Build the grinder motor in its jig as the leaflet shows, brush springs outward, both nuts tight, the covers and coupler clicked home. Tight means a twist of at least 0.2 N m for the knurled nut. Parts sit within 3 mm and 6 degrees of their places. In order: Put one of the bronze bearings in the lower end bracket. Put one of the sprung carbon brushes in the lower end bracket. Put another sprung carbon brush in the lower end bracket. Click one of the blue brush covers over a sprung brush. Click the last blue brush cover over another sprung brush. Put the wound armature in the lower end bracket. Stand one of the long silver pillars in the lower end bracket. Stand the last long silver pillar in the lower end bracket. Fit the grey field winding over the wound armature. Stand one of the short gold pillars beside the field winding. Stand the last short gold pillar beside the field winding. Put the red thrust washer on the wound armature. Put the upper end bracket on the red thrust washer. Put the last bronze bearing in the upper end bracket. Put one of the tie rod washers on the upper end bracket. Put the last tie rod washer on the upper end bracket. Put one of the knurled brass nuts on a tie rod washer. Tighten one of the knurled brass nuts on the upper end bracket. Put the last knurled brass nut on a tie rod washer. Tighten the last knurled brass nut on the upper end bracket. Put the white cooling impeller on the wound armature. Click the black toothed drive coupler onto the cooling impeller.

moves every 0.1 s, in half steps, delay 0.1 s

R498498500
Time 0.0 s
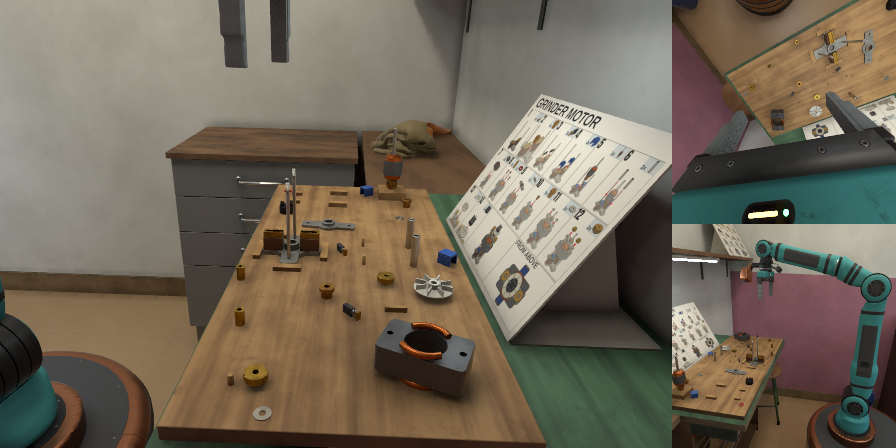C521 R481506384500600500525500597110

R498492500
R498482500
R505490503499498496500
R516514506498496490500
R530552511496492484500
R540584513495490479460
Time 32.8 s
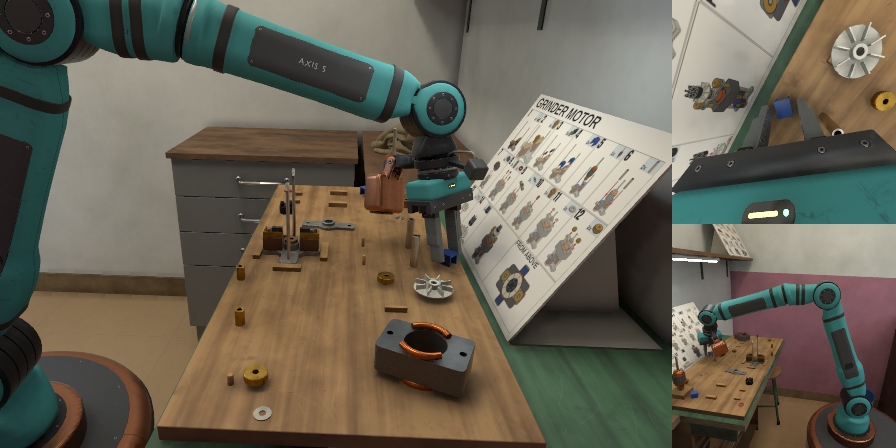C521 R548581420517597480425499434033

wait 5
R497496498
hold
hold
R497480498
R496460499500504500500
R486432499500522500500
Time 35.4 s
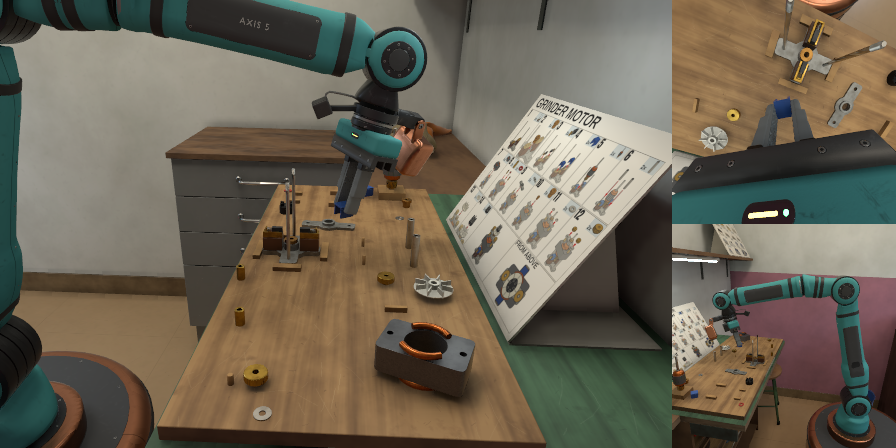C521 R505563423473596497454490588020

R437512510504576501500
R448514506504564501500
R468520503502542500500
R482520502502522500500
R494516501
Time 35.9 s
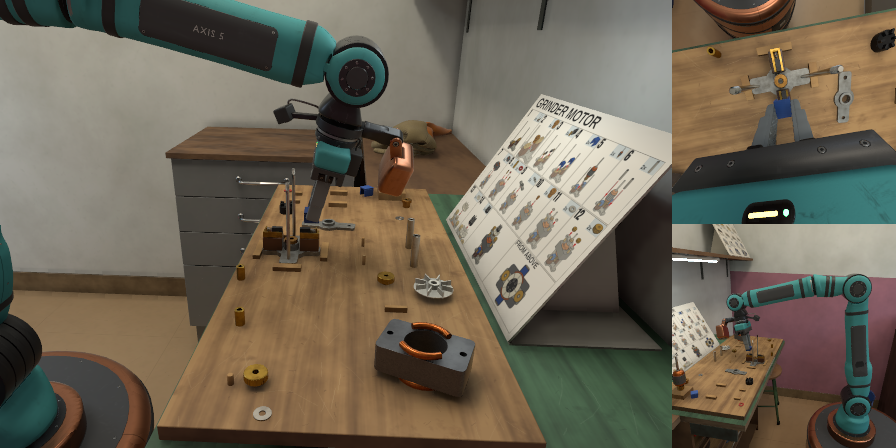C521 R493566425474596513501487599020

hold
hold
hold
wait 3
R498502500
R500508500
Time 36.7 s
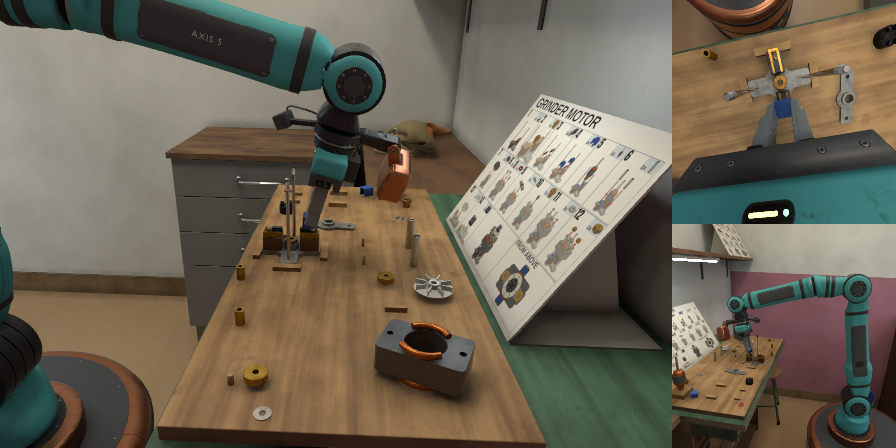C521 R493568425475596514503487599020

R500508500
R500506500
R498506500
R498506500
R498506500
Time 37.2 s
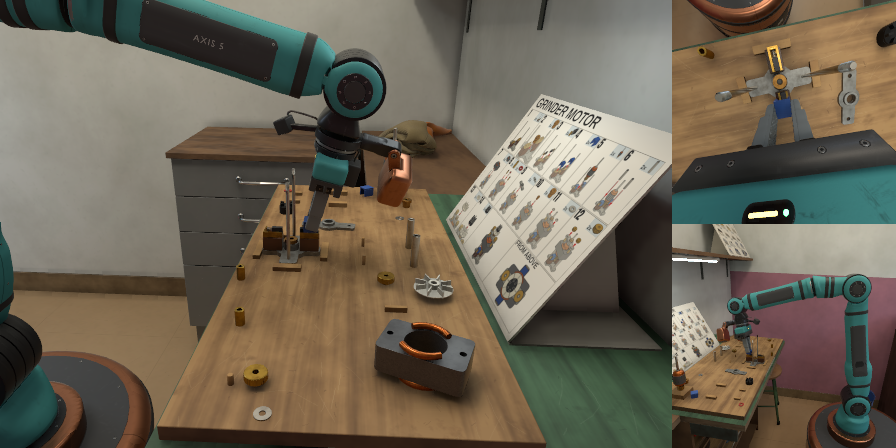C521 R493570425475596514503487599020

R498504500
R496502502
R496500504498498500500
R496498504496498498500
R498498504494500499500
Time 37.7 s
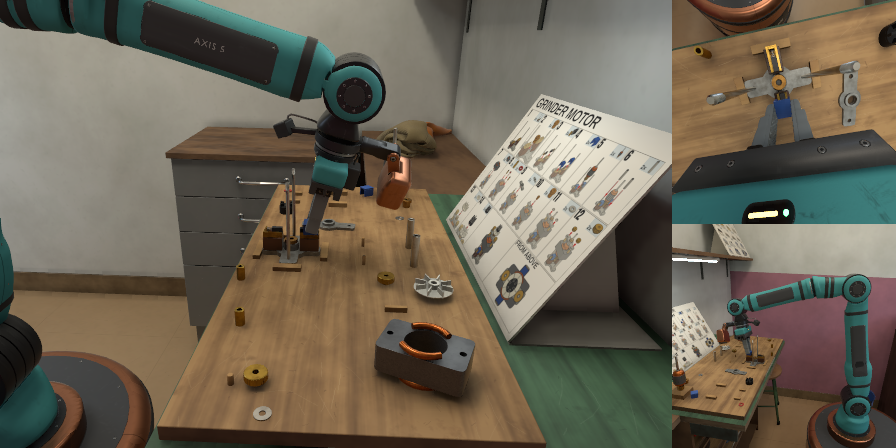C521 R493571426474596513502487599020

R498500502488500499500
R498500500484500500500
R498502498484500500500
R498504496488500501500
R498502496492500501500
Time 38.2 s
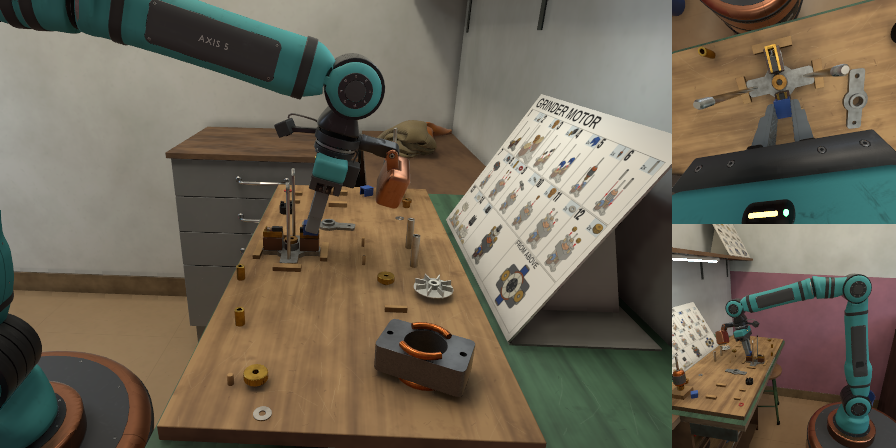C521 R493572426475597503502497600020

hold
R498498498
hold
hold
R498504500
R498510500
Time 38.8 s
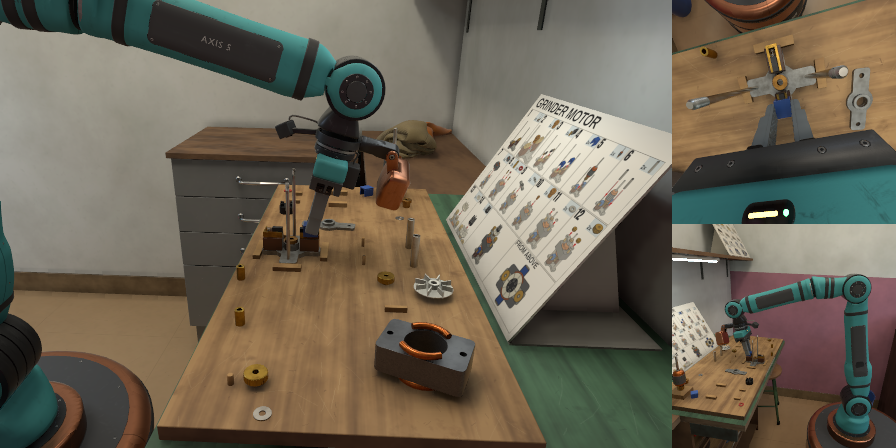C521 R493573426474597501502500600020

R498514500
R498514498
R500516498
R498518498
hold
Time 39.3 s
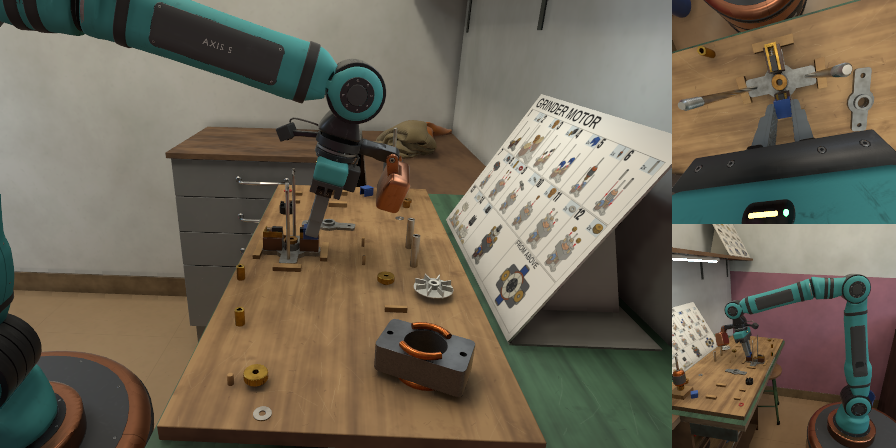C521 R493574426474597501502499600020

R498516498
R498508500
R498498500
hold
R498496498
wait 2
R498496500500500500510
R498498500500500500508
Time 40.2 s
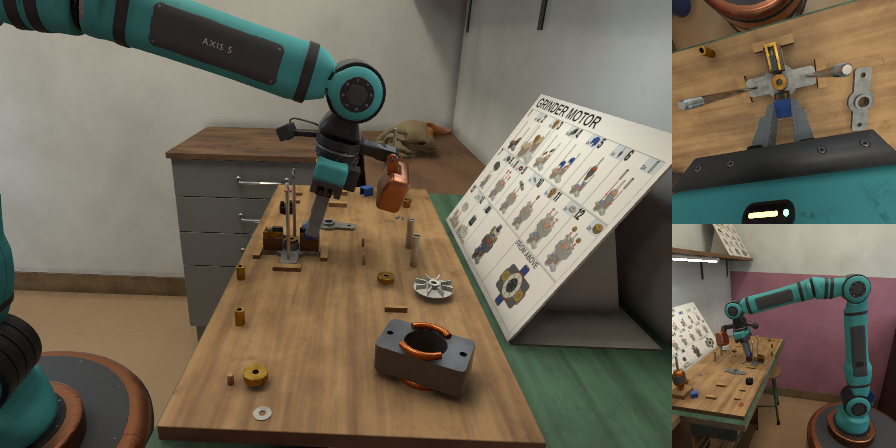C521 R493573426474597501502500600020

hold
R498498498
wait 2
R498482500
R498466500
R501444506500498498500
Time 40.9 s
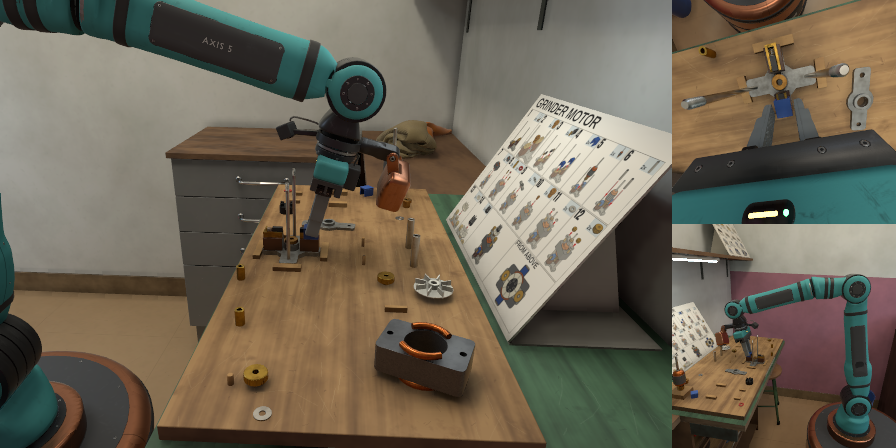C521 R493572426474597501502500600028

R504434518499494494500
R515432547501490490500
R525436574501484484500
R533446598501480482500
R536454607501478480500
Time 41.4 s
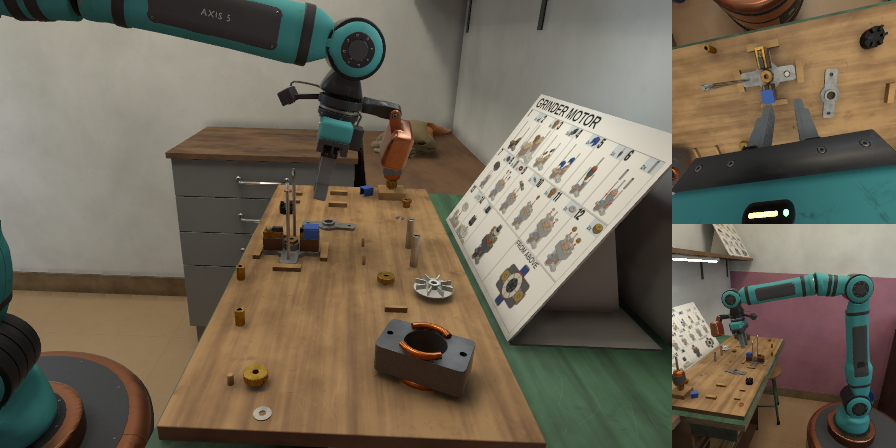C521 R497559435481598499495500600028

R537462612502480480500
R538468614505480478500
R539472616506478478500
R540478617507478479500
R539484617506478479500
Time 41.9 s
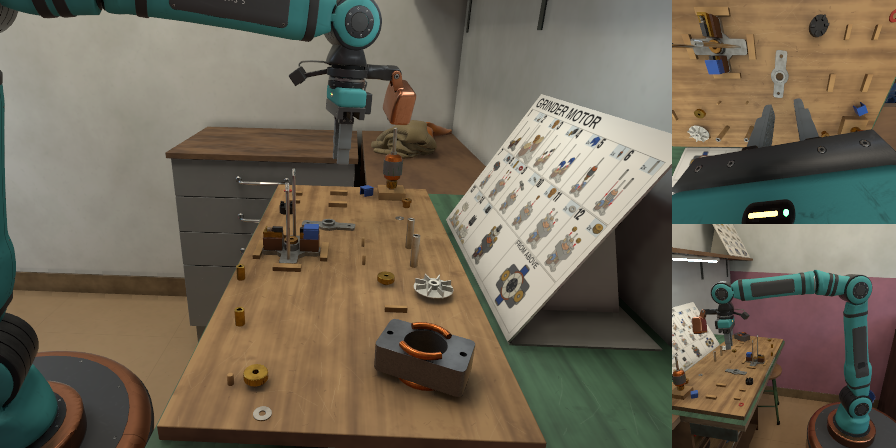C521 R505551460497600499478500598028

R540490618507478479500
R539500619508478479500
R539510618509478480500
R537526615510478480500
R536542609511480481500
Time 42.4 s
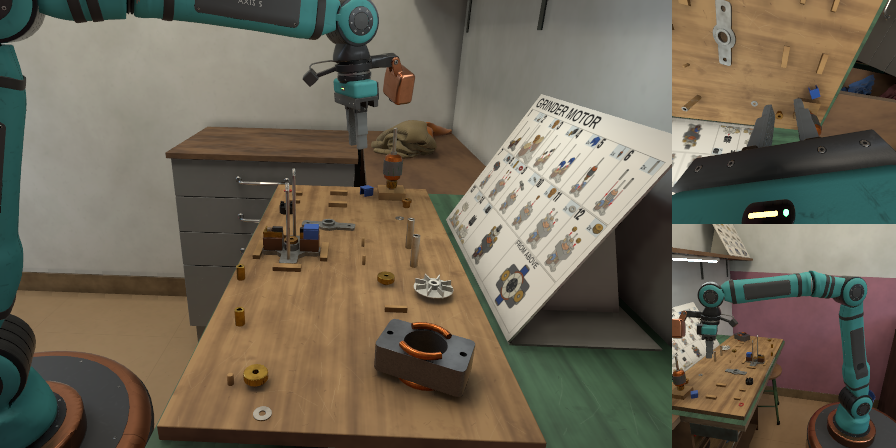C521 R515551487512599505462500592028

R530564593509480482500
R524582572509484484500
R513588545507488488500
R506580520
R499560504502496497500
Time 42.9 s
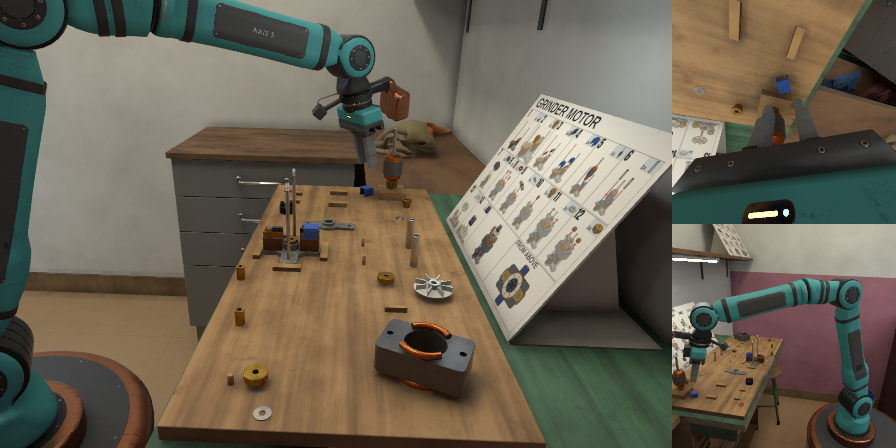C521 R521567505522597512450500587028

R498540499
R498520499
hold
hold
hold
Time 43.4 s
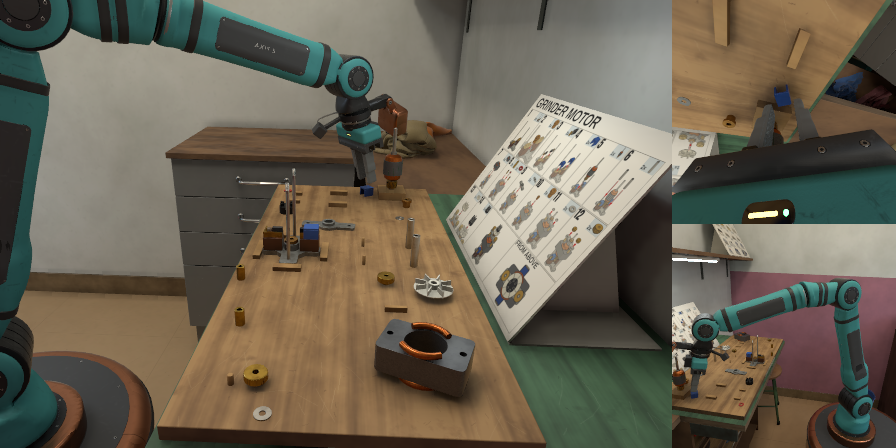C521 R521574505523597513449500586028

R498508499
R500518500
R500526500
R498526499
R498518499501502498500
R498512499
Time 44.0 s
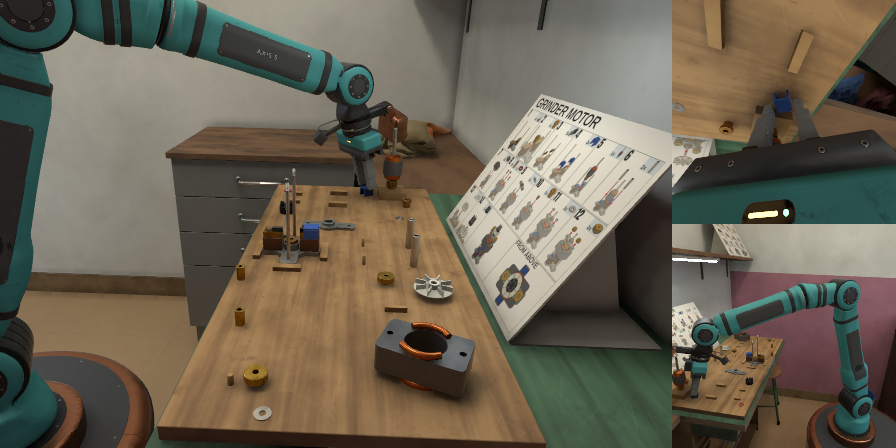C521 R521579505522597513449500586028

R498506499
hold
hold
hold
R498498499500500500481
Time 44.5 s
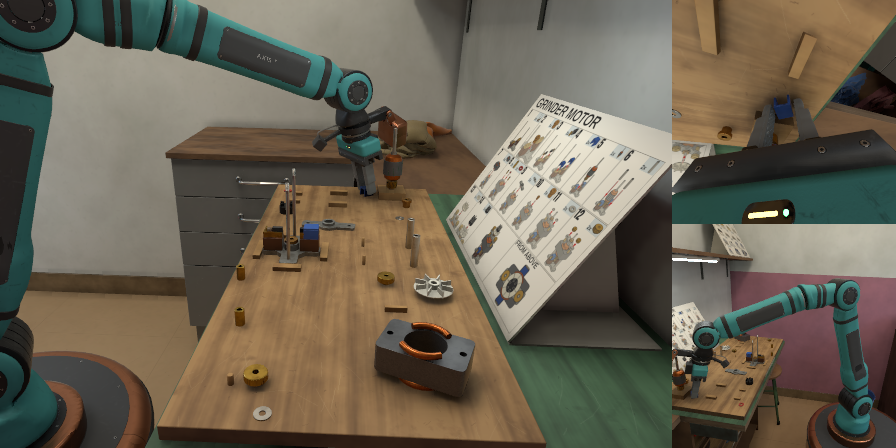C521 R521581505523596513450500587028

hold
hold
hold
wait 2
R497482498
R493464495
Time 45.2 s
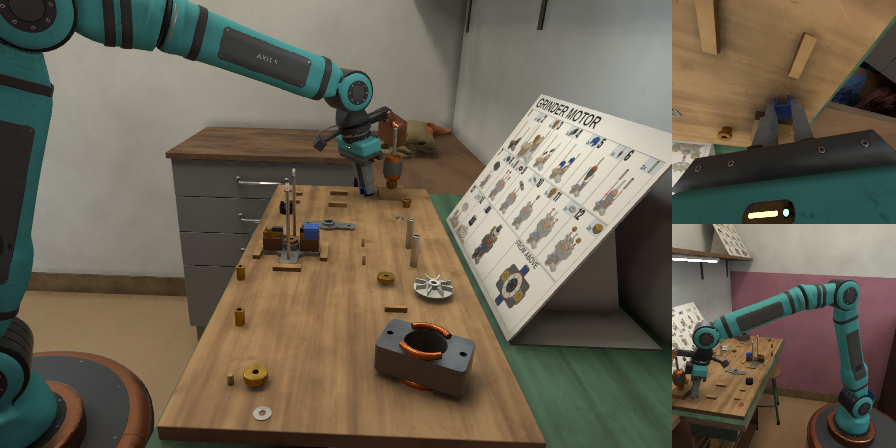C521 R521581505523596513450500587020

R478434490502504501500
R460416480502510501500
R438410467503514502500
R421420453503516502500
R411436439504516500500
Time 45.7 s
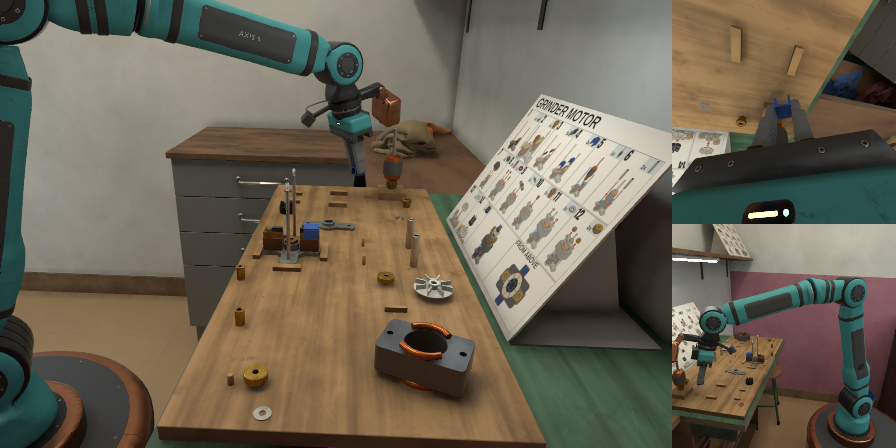C521 R514566501523596513455499589020

R407450429503518502500
R410462420503518502500
R413472411504520502500
R418480404504520502500
R423486397504520502500
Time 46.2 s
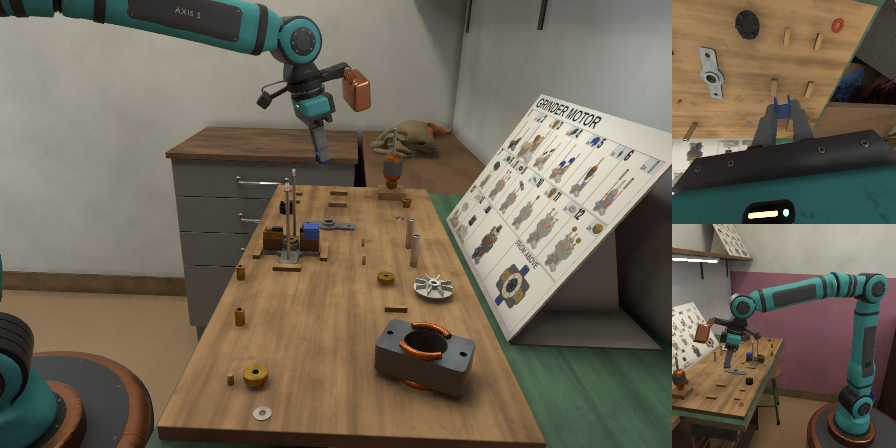C521 R494557484524596513469495595020

R432492392502520501500
R439498389502520501500
R448502385502520501500
R457508382504520501500
R465512378504520501500
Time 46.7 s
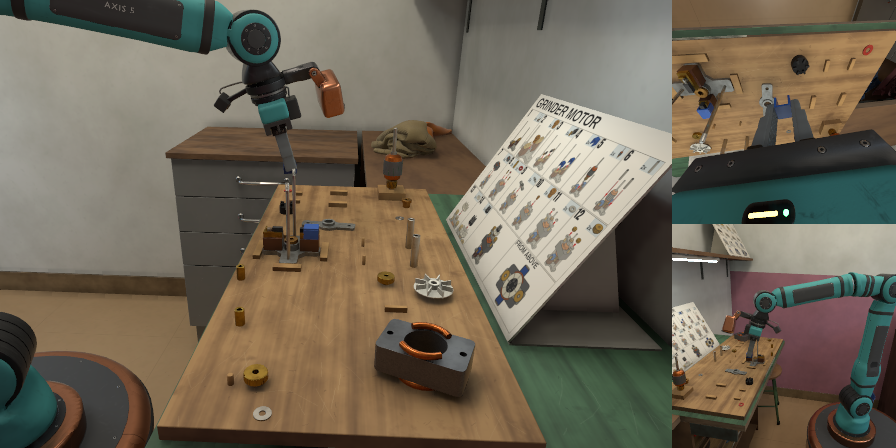C521 R480556460525596512484492598020

R474516378502518500500
R483522378502518500500
R492526385502518500500
R499534401502516500500
R504536422500512500500
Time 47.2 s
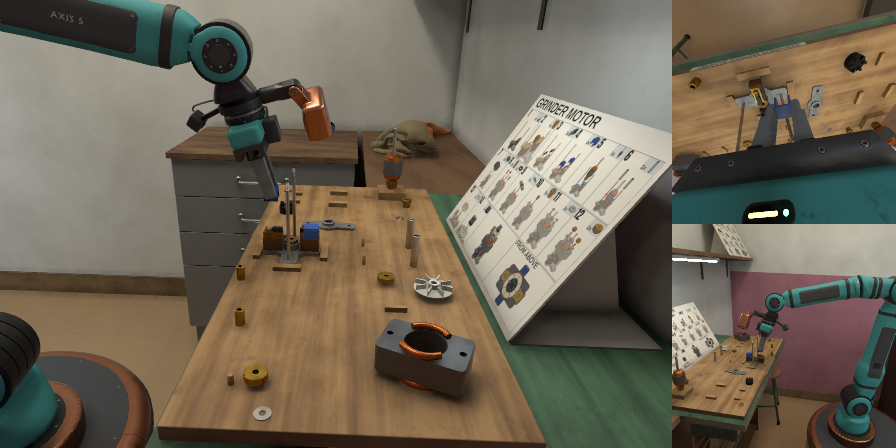C521 R476561434526596512498488599020

R503534452
R502528478
hold
R500506500
hold
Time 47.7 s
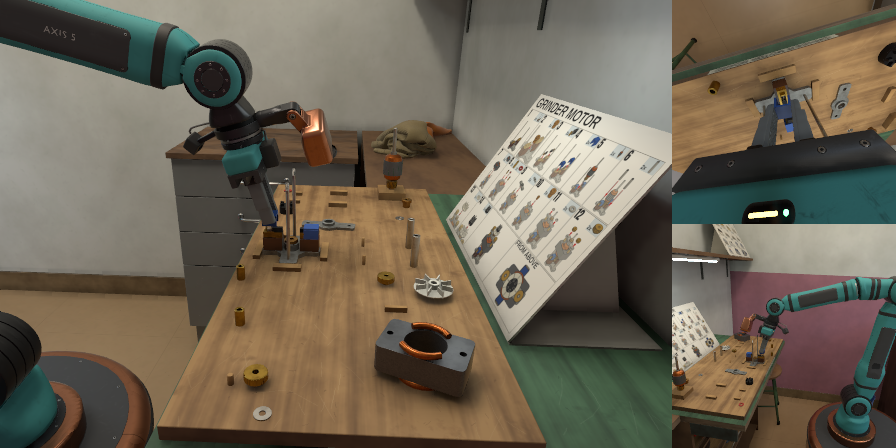C521 R477568425527596511502488599020

hold
R498498500
hold
hold
R498500502
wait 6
R498502498500502498500
R498506498
